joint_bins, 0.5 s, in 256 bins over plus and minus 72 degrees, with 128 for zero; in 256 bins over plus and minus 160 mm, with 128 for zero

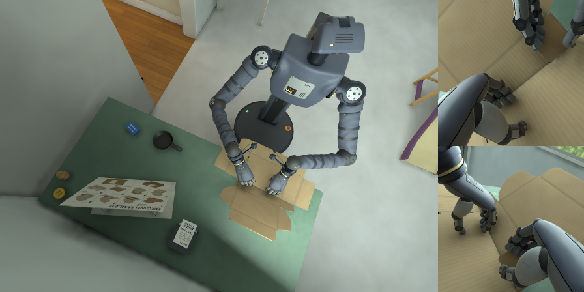R joints 44 26 -40 92 65 -62 -1, 581 -34 853, -4 34 -94, 71 67 21, 26, tips 15 26 124, 21 67 126, 4 67 125, -13 67 121, -28 70 109. L joints 49 31 -61 104 27 -79 53, 564 90 801, 2 -1 -100, -99 13 -2, 39, tips 21 -20 124, 21 -74 125, 4 -74 125, -13 -75 121, -27 -77 110. Torso joints 617. Base. Camera 819 -179 1981, -28 -7 -96, -40 92 5

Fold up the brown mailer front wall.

130 130 132 118 131 130 122 68 128 128 128 128 128 128 128 128 128 128 128 128 128 128 128 135 115 127 108 130 135 118 119 123 129 128 128 128 128 128 128 128 128 128 128 128 128 128 128 101 127 135
